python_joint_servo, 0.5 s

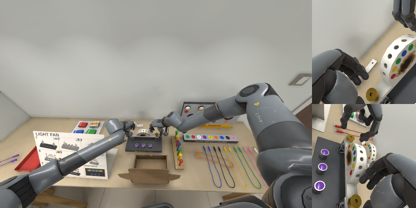R joints 80 53 -123 96 4 -7 91, 543 -88 137, -1 1 -100, 66 75 0, 48, tips 17 14 124, 26 79 124, 6 79 125, -13 41 66. L joints 34 43 -61 98 26 -50 43, 579 96 134, -1 2 -100, -91 41 2, 48, tips 17 -14 124, 26 -79 125, 6 -79 124, -13 -40 67. Torso joints 821. Base. Camera 131 -13 783, 73 -13 -67, -17 -99 0
right.servo_j([1.390, 0.931, -2.146, 1.683, 0.064, -0.114, 1.594])
right.gripper.move(0.048)
right.move_thumb(0.017, 0.014, 0.124)
right.move_index(0.026, 0.079, 0.124)
right.move_middle(0.006, 0.079, 0.125)
right.move_ring(-0.013, 0.041, 0.066)
left.servo_j([0.585, 0.759, -1.066, 1.715, 0.451, -0.875, 0.759])
left.gripper.move(0.048)
left.move_thumb(0.017, -0.014, 0.124)
left.move_index(0.026, -0.079, 0.125)
left.move_middle(0.006, -0.079, 0.124)
left.move_ring(-0.013, -0.040, 0.067)
torso.move(0.821)
base.move(0.000, 0.000, 0.000)

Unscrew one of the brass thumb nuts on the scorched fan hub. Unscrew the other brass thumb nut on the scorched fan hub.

right.servo_j([1.300, 0.867, -2.002, 1.873, 0.335, -0.896, 1.987])
right.move_index(0.026, 0.079, 0.125)
right.move_ring(-0.013, 0.041, 0.067)
left.servo_j([0.886, 0.847, -1.220, 1.538, 1.535, -0.700, -0.570])
left.gripper.move(0.049)
left.move_thumb(0.016, -0.014, 0.123)
left.move_middle(0.006, -0.080, 0.124)
left.move_ring(-0.013, -0.041, 0.067)
